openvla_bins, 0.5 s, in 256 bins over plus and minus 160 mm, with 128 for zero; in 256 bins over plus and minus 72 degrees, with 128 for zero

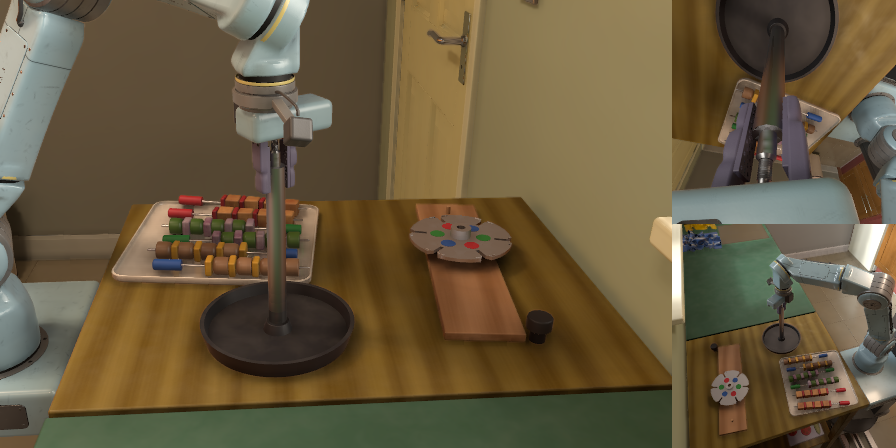R -78 -49 816, -2 91 42, -79 25 -56, 21. Base. Camera 510, 2 -91 -42

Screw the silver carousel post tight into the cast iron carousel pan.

128 128 128 128 128 128 125 128 128 128
